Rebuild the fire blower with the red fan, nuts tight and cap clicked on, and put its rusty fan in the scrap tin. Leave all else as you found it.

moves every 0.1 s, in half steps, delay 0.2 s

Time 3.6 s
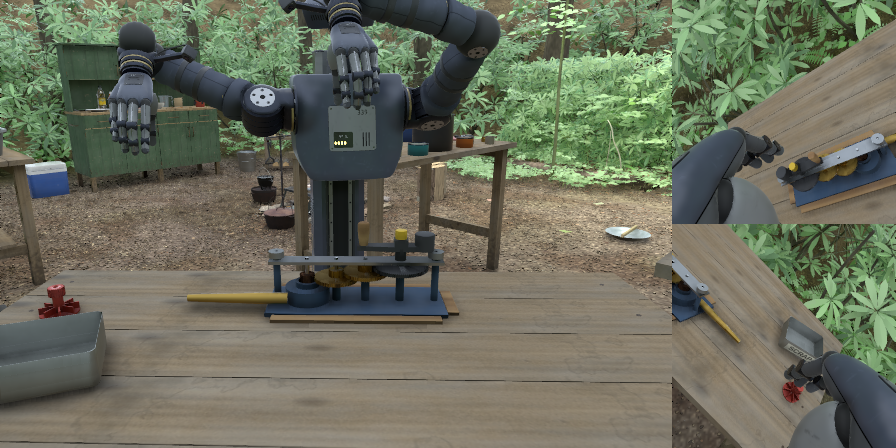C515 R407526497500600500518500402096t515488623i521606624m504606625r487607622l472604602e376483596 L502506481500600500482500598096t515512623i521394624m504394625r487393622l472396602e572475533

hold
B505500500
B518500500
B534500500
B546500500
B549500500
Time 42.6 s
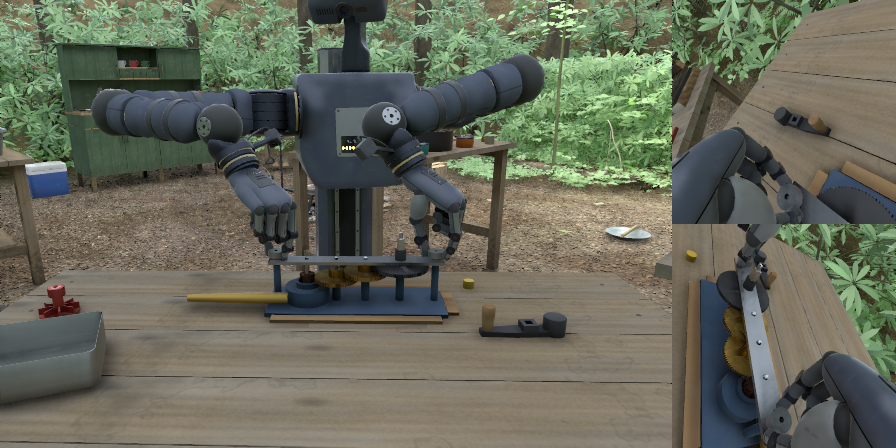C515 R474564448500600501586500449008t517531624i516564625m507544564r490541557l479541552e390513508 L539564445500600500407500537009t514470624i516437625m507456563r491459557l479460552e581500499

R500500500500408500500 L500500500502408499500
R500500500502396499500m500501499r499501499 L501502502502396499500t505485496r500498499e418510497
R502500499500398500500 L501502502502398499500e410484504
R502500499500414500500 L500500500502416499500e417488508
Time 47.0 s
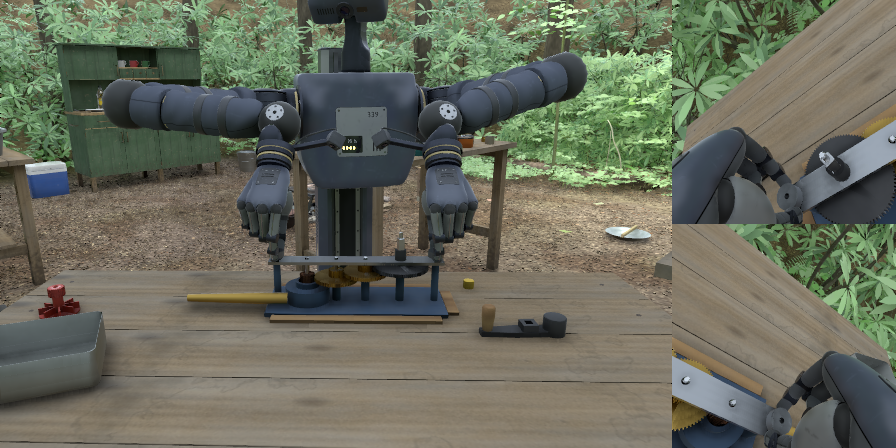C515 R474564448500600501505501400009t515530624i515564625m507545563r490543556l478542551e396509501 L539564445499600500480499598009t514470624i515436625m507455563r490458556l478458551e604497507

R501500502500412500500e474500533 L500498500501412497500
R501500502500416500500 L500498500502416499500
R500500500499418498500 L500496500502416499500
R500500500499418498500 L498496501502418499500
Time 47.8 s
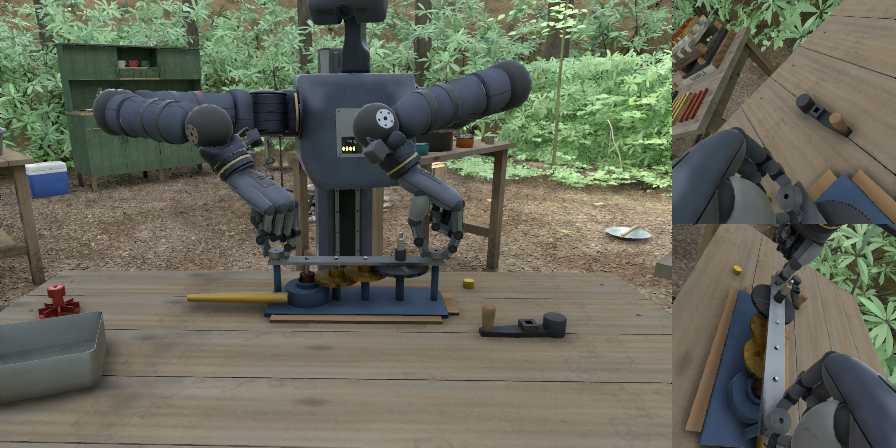C515 R474564448499600500597501476009t516530624i515564625m507545563r490543556l478542551e392514505 L539564445500600500400500508009t514470624i515436625m507455563r490457556l478458551e574504497

R500500500499396498500 L501500502502398499500e412486505
R500500500499412498500 L500498500500412500500e419486507
R500500500500432500500t500514496i502486496 L500498500500432500500t503487496i502513496e433498508
R500500500501482502500t500506499i501494499 L500496500500484500500t501495499i501506499
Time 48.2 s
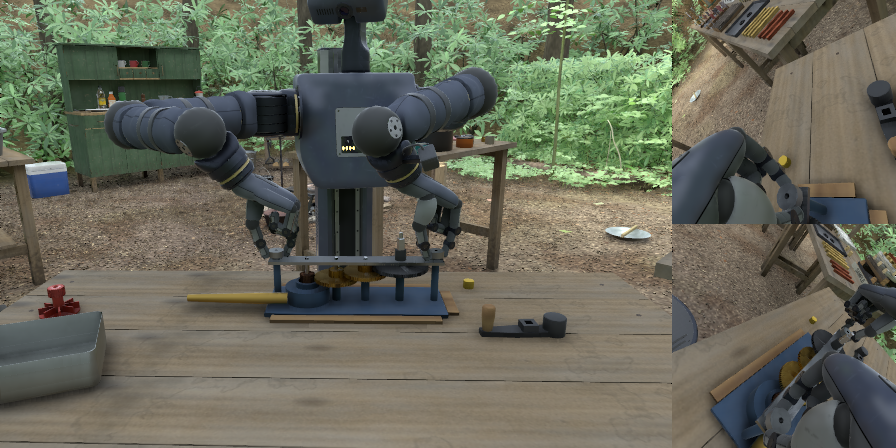C515 R474564448501600500590499544009t516530624i515564625m507545563r490543556l478542551e403517494 L539564446500600500419500442009t515470624i515437625m507455563r490457556l478458551e558504497

R500500500501540502500t500499500i500501500 L500498500500540500500t500501500i500499500e524476502
R501500502499582503500t500498500i500502500 L501500502501582502500t500502500i500499500e567476496
R501500502499604503500t501497500i500503500 L501500502501604502500t499503500i500497500e588488495
R500500500500604500500t501496500i500503500 L500498500500604500500t499504500i500497500e589500498
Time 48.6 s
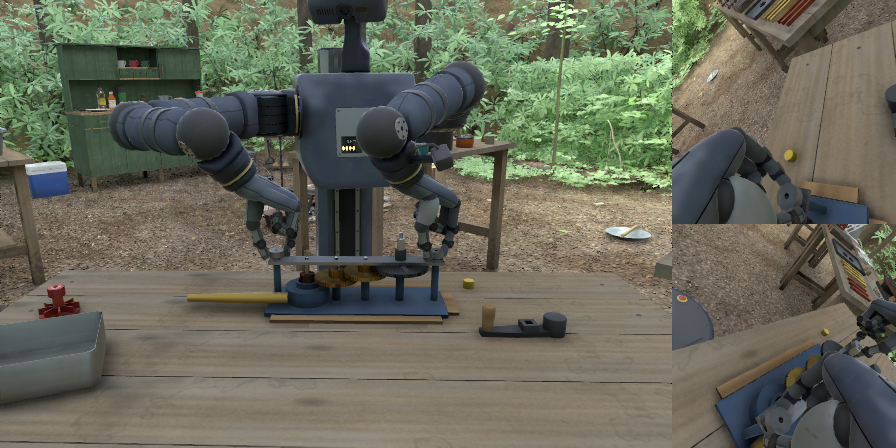C515 R473564448499600501596500528012t516528624i515566626m507545563r490543556l478542551e400517496 L539564445500600501410500457012t515472624i515435625m507455563r490457556l478458551e560500497

R500500500499594498500t500496500i500504500m500499504r500498504l500498503 L500498500498594501500i500497500
R500500500497588499500t499497500m500498507r500499504 L497498499498588501500t500503500m500501503r500501502l500501501
R501500502498584501500m499498507r500498507l501498506 L500498500500584500500m500501507r500500504l501502505e565478514
R501498502500582500500m499500506r500500504l501500504 L501500502500582500500i500499500m500502507r500501504l500501504e570492514
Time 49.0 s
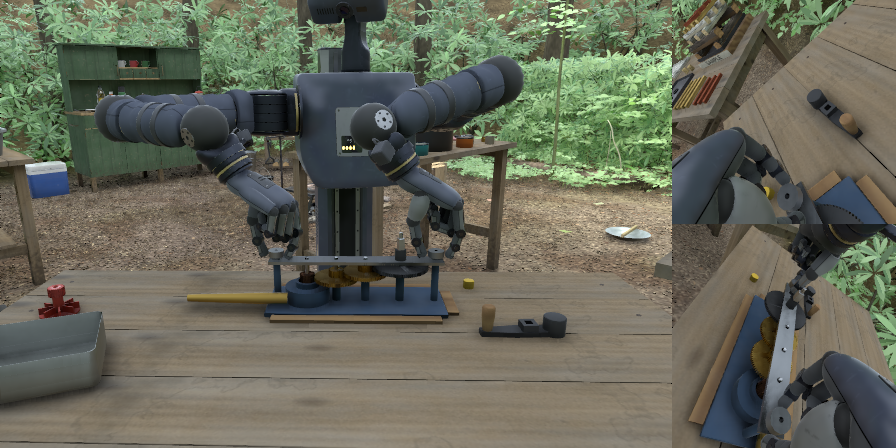C515 R473564448499600500591501458017t516524624i515570625m507543567r490542559l478540553e391514507 L538564445500600500404500528018t515476624i515431625m507455563r490457557l478459551e577497498

R502500499502584499500m500501504r500500503l500500502 L502502499501582502500m500500503l501502504
R502500499500588500500m500501503r500500502l500500502 L502500499501584502500m500500502r500503504l501501504
R502500499498592501500r500500502 L500500500500588500500m500500502l501500504
R501498497498600501500 L501500502500598500500r500501504
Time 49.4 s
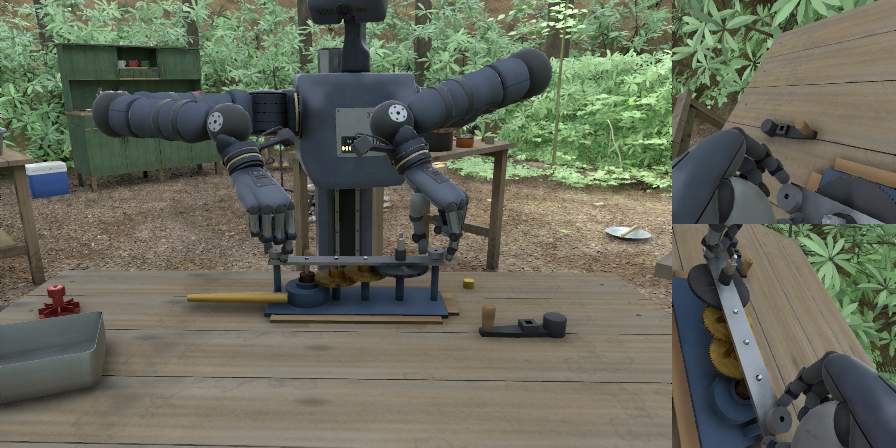C515 R474564448500600501550501414018t516523624i515571626m506543573r490541563l478540557e390513507 L538564445500600500438500578019t515477624i515430626m507457570r490459562l479461557e592495502

R501498497500608500500r500499501l500500501 L503500501501606502500m500500502
R502500499500606500500r500499501 L502500499501604502500m500500502l500500501
R502500499501598502500r500499501e571496434 L502502499501596502500m500500502r500500501
R499500498501590502500t499508500i500492500l501499501 L500500500501588502500t500493500i500508500m499499502
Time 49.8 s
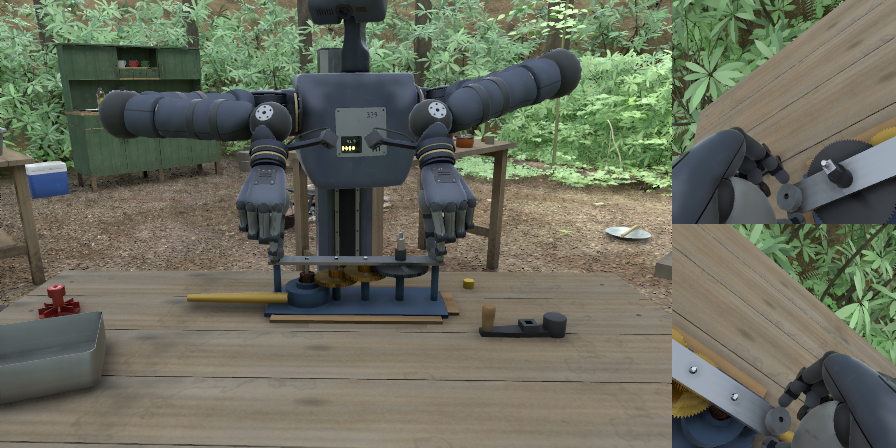C515 R474564448501600500478500402019t516523624i515571626m506543573r490540565l478540559e401513496 L538564446500600501507499600018t515477624i515430626m507457572r490460565l479461559e609497510

R498502501503584501500t500503500i500495500e570480452 L500500500501582502500t500489500i501512500e522510513
R499502503503556501500t500501500i500497500e551458470 L501502497499554503500t500496500i500505500e516526509
R500496500501496502500t500504500i500498500e507458502 L501500497498494501500t501497499i501505498m500500499r500500499l501500499
R500498500501444502500t500505499i500493498l500500499e461482527 L503500501500444500500t500489496i502510496m500500497r500500497l501500497e487488494
